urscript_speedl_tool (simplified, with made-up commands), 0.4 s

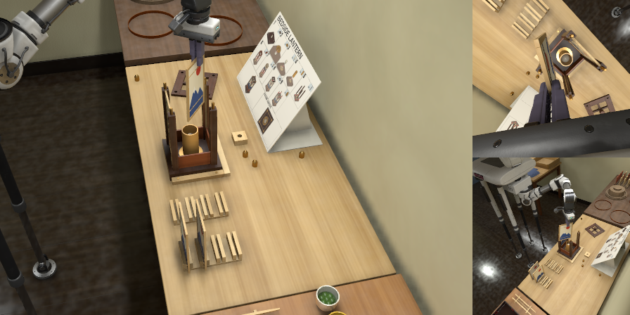R -85 865 1250, -1 100 -7, -93 2 36, 4. Base. Camera 1275, 2 70 71, 100 -2 0

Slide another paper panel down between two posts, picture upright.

speedl(in_tool([-0.174, 0.014, -0.097, 0.09, 0.03, -1.30]), a=5)
rq_move(255)
set_base([0.000, 0.000, 0.000])
